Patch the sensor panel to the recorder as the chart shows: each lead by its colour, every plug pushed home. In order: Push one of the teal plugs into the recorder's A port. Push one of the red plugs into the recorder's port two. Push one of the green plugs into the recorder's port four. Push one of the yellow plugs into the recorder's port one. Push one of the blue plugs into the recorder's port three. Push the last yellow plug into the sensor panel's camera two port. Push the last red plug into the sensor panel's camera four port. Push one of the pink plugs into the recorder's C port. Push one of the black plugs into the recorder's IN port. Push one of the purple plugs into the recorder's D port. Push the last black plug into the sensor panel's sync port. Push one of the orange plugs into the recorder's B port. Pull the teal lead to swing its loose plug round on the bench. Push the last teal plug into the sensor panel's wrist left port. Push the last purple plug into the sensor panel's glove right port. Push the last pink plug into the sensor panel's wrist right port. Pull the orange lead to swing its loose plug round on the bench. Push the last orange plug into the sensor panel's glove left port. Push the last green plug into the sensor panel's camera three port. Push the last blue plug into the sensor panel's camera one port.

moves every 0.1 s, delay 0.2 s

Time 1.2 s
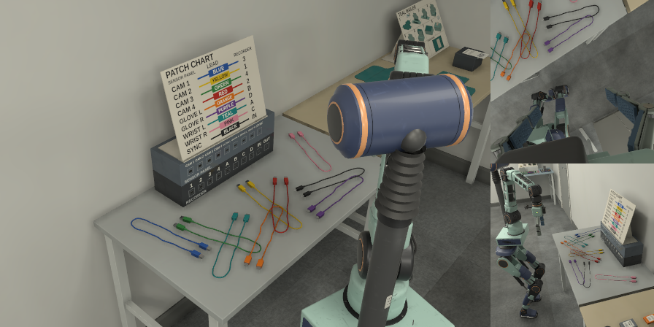C534 R604701563500600500585500552138e580617479

hold
B501499500
B503495500
B506490500
B509485500
B512480500
B515475500
B517472500
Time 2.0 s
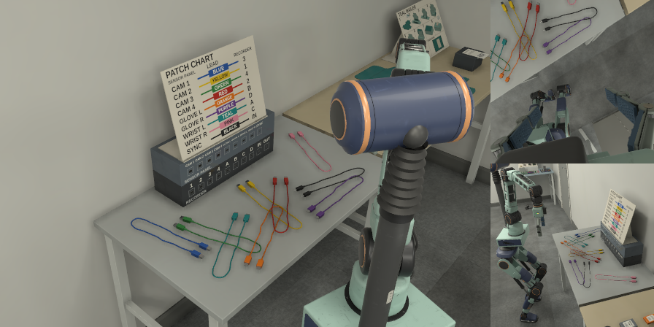C534 R606701565500600500585500552138e582617483

B518469500
B520466500
B521464500
B522464500
B522463500
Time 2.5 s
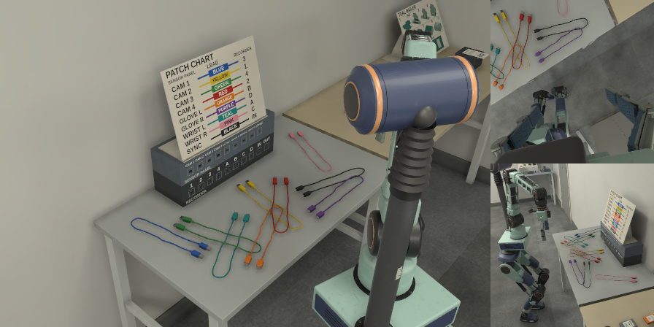C534 R614701582500600500585500552138e591617499

B523463500
B521464500
B521466500
B519468500
B517471500
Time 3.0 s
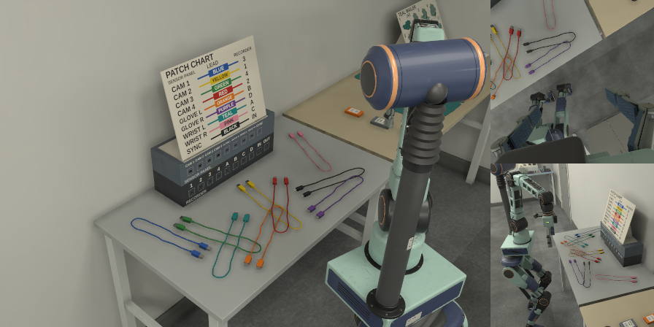C534 R625701603500600500585500552138e602617520

B515475500
B513479500
B510483500
B507488500
B504494500
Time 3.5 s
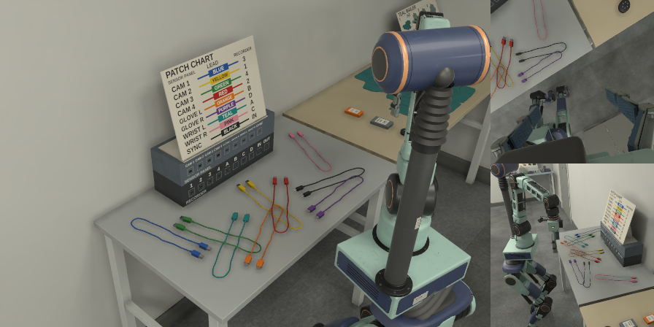C534 R633701619500600500585500552138e610617535

hold
hold
hold
hold
R488506497500501501460
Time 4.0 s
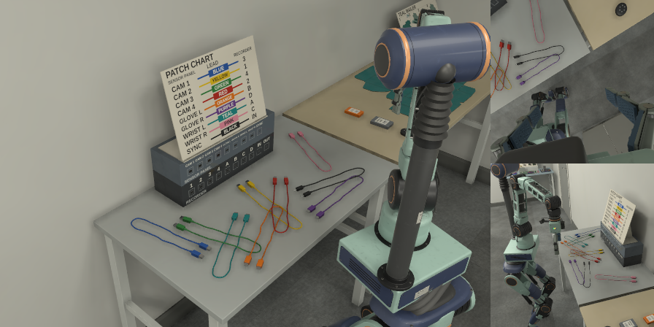C534 R635701622500600500585500552138e611617539

R475512494501502501460
R461518490502504501460
R453523488503506502460
R448526486504507502460
R446526486505508503460
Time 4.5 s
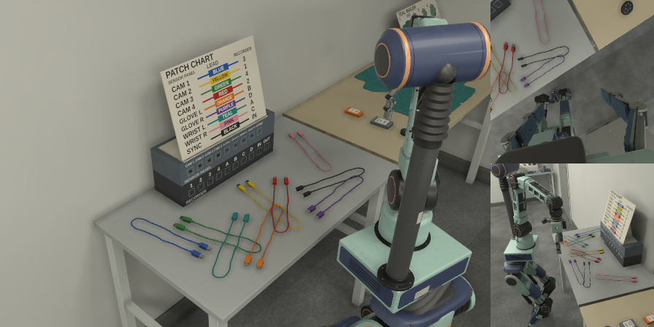C534 R625705620499600501587500549119e610616534

R444526486506509503460
R445527486506509503460
R446527486506510503467
R446526486506510503500
R446526487507510503500
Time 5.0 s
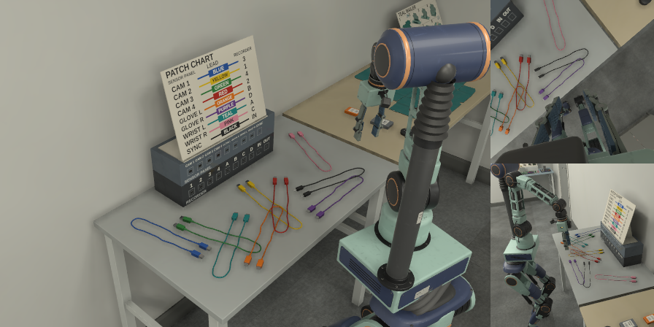C534 R596720612496599511594499535047e608615524

R445527487507511502500
R447526486507512502500
R446527486507512502500
R447526487507511502500
R446526488507510502500
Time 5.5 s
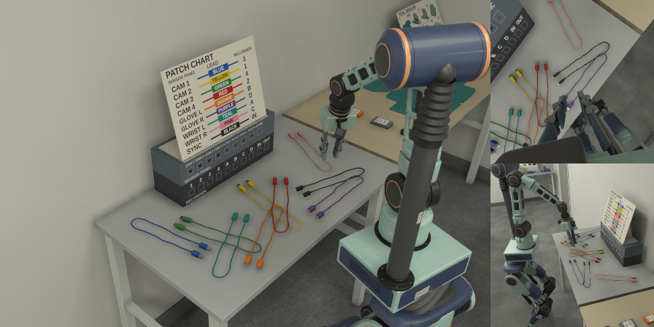C534 R567735605497597525599499515028e604615526

R447526487508510501500
R446526487508511501500
R446526487507511501500
R446527487506510500500
R446527487506509500500
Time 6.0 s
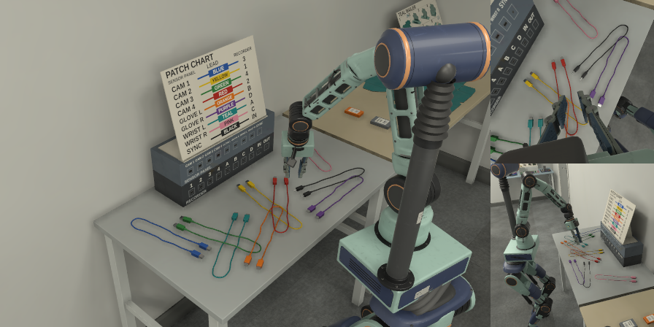C534 R538749598503593538600499496028e588620541

R446526487506508500500
R447525487505507500500
R450524487504506500500
R459520489503504501500e465529501
R471514492502502501500
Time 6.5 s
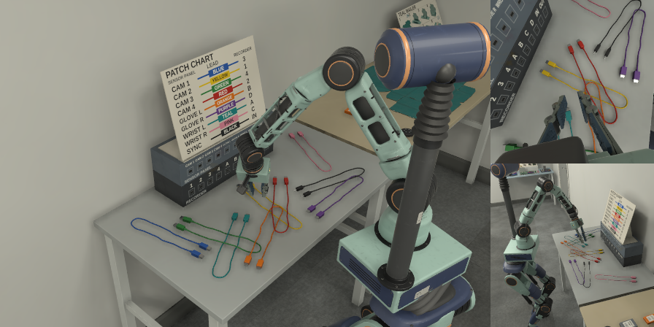C534 R509763591511588546598498479028e558635547

R485508497
R495503499
hold
R500499500
hold
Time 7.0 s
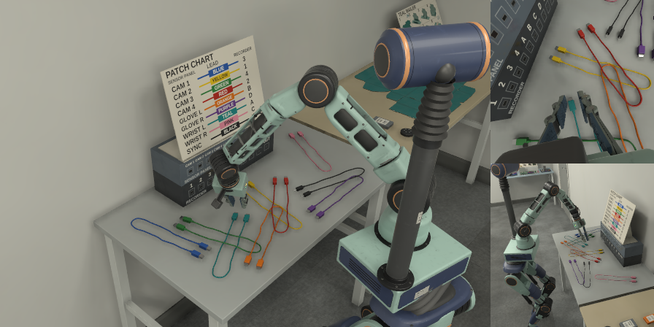C534 R496770587514587548597499475028e547646548

R497503498
R494506495500499500500
R493508493500498500500
R494509494499498501500
R496514496
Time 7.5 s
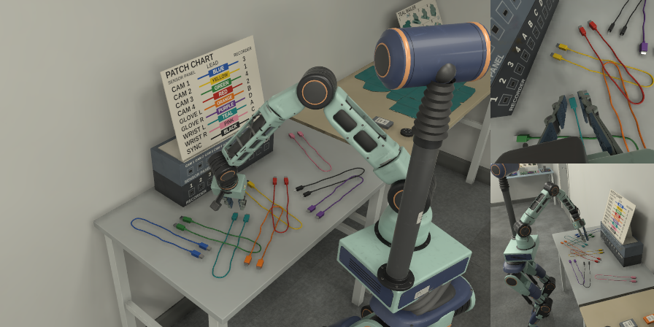C534 R494771586512587548597499476028e546646547

R498520499
R500518500
R500512500500500500500
R500506500
R500504500
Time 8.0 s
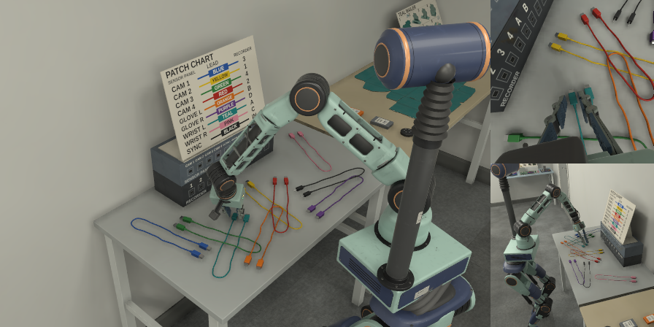C534 R493779585511587548597500477028e542651547

hold
hold
R500500500500500500495
R500500501500500500472
hold
hold
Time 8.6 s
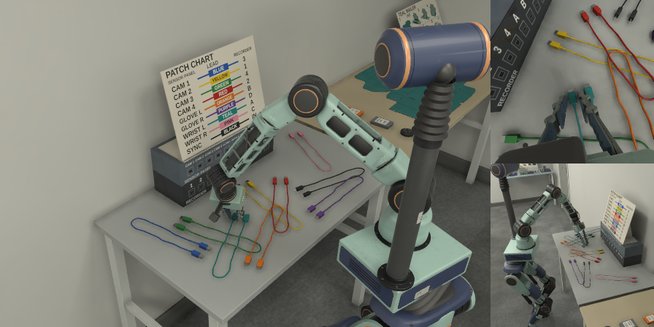C534 R493781585511587548597500477027e541652547

R500499500
R500497500
R499488498
R499476498500499500500
R501462502500494500500
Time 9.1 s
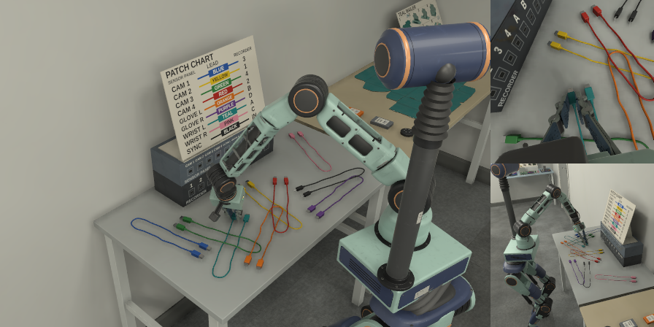C534 R493780585511587548597500477016e541652547

R503453509500488500500e531469501
R504449515501484500500e539467503
R505449522501481499500e542468502
R507451529501478499500
R509457535501476500500
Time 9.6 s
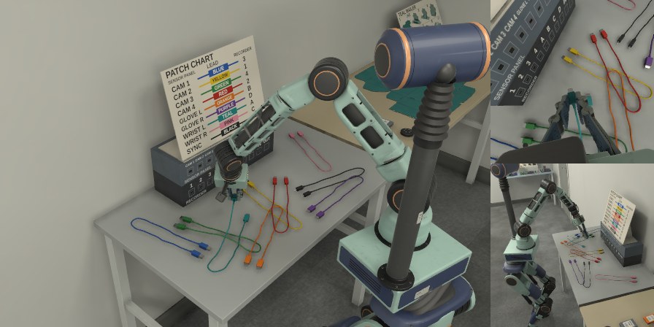C534 R493760588503587549600501493016e554638547

R512474544501474501500
R513494549501474500500
R512515548501475500500
R510530543501476501500
R505541538501478501500
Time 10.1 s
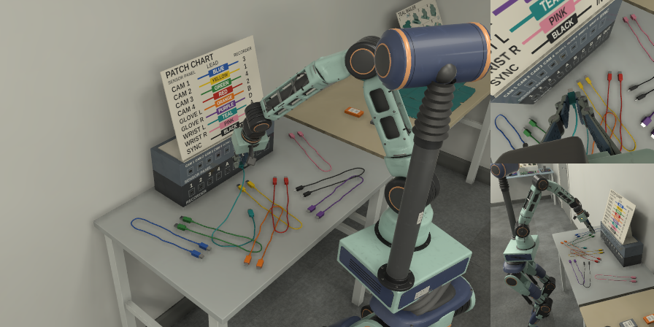C534 R498742605482586548594501533016e576627550

R498546534501480501500
R488544529501484501500
R482537523501488501500
R481527518
R484517514500498500500
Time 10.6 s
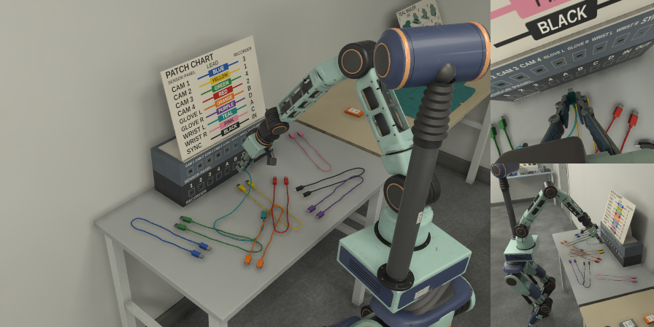C534 R499763628463585537572501570016e575638570

R490507507
hold
hold
hold
R500501500
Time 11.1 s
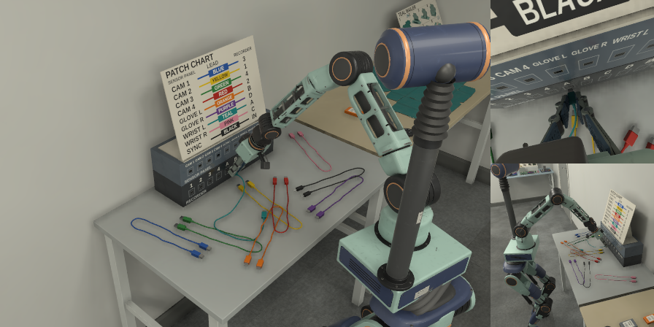C534 R493771634460585535567501574016e572647579

R499503499
R498504499500500499500
R498502500
R498500501
R497500503
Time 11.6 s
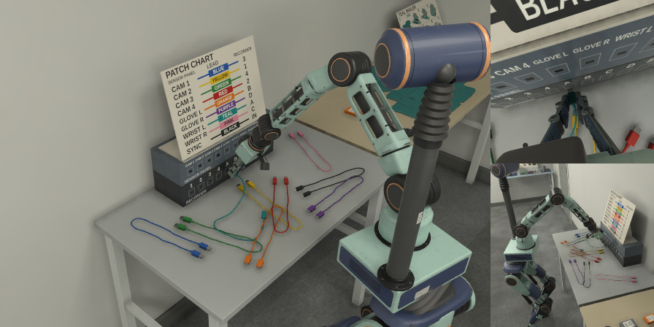C534 R493772634460585535567501574016e571648578

R496500504
R496500503
R496500504
R495501505
R494501505
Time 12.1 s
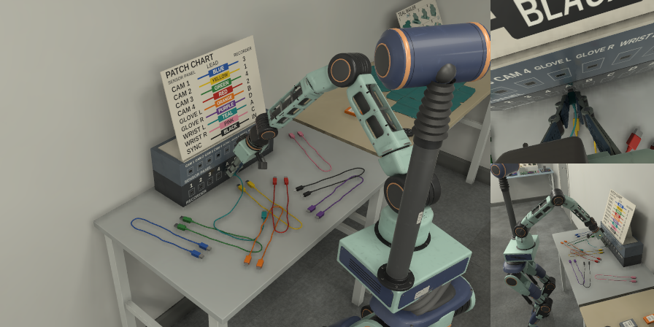C534 R491772635461585535567500574016e572649580

R493501505
R492501506
R492501506
R492501506
R492501507
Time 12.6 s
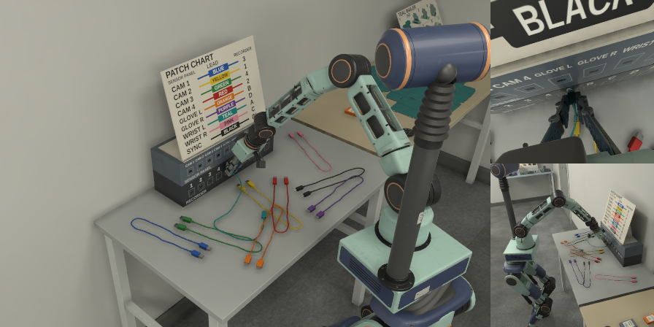C534 R490772636462586535567500574016e572651582

hold
hold
R496500503501500502515e497499497
R499500500501500502512e497495494
R501501498e496496495
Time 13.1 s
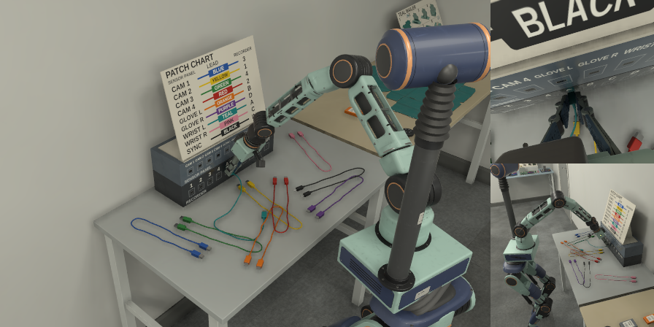C534 R490772637462586534567500574016e573652583

R502500499e497497496
R502496498e501495496
R506490496e505491495
R515481492501502500500e511481488
R526476490500506500500e513473479
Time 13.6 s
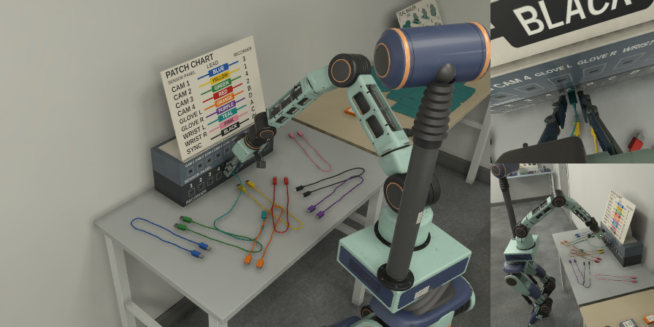C534 R490772636461585535567501574028e572650581

R536483493499517499500e499473468
R541494498499529499500e484479463
R540502500499534499500e479488469
R539506502499535499500e481496479
R538511503499535499500
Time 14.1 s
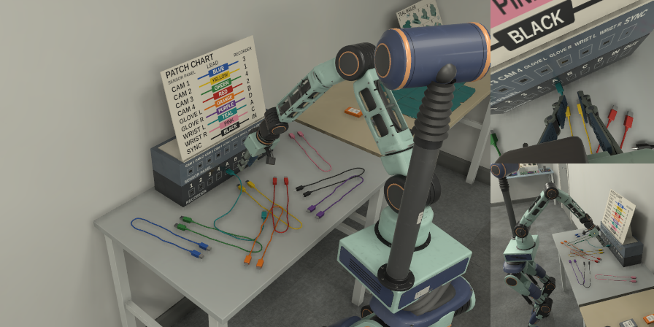C534 R505763633470585543583501556028e573638568

R538516502498534498500
R533517501499525499500
R526516501500516499500
R514511500500507499500
R504504501
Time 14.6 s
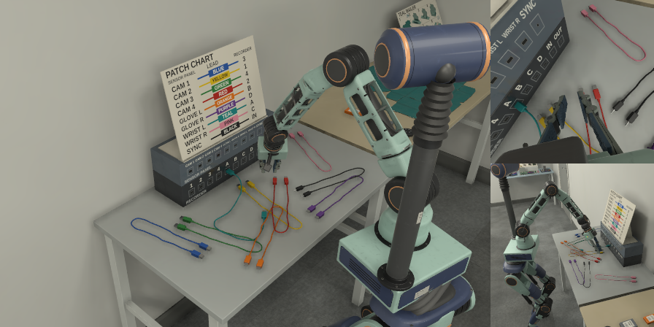C534 R525769634499587550600501500028e565639562

R501500500
hold
R500501500
R500506501500501500500
R500511501
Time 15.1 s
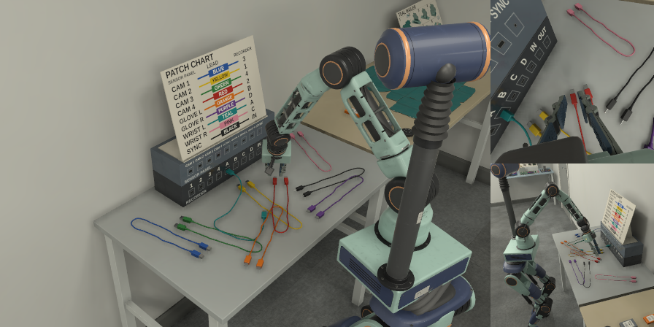C534 R529772634503587550600500494028e563640562

R500516500499501500500
R500517500
R500515500
R499510499
R500506499
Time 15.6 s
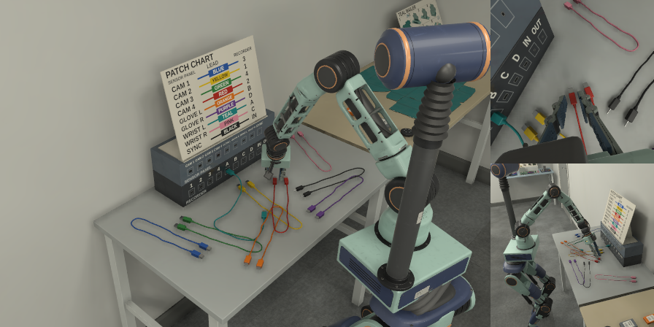C534 R529778634504587549600500492028e559644564

R501504500
hold
hold
R500501500500500500490
R500500500500500500490
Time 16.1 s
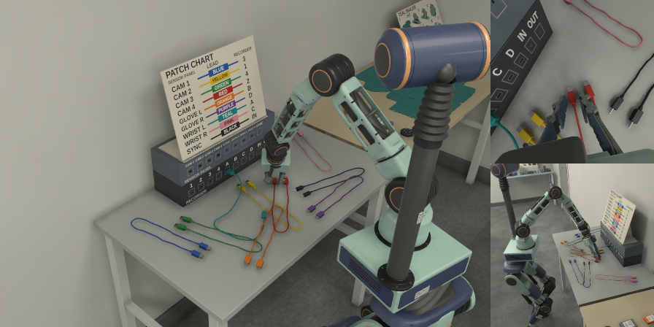C534 R529781634504587549600500493028e557646564

R499500499500500500490
R499499500500500500481
R500499500
hold
hold
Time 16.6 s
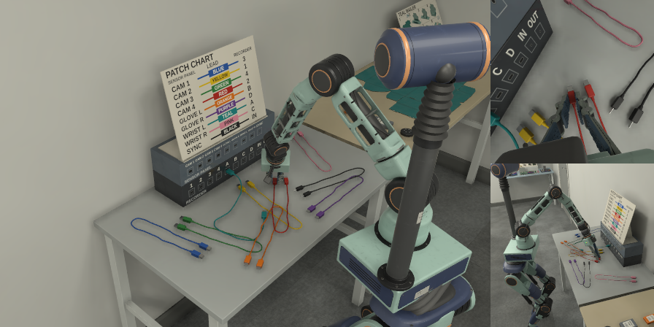C534 R528781634504587549600500493015e557646564

R500498499
R499488497
R497474494500498500500
R492460490500494500500
R485450486500490500500
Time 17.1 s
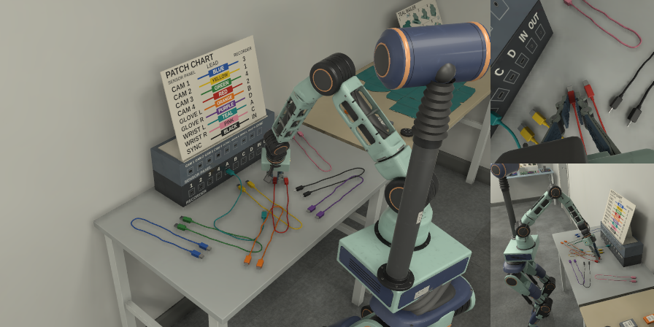C534 R528779633504587549600500493014e558644563

R479447483500487500500
R473447482500483500500
R468453478499481500500
R462461475499480500500e522488491
R456478471500479500500e508496497
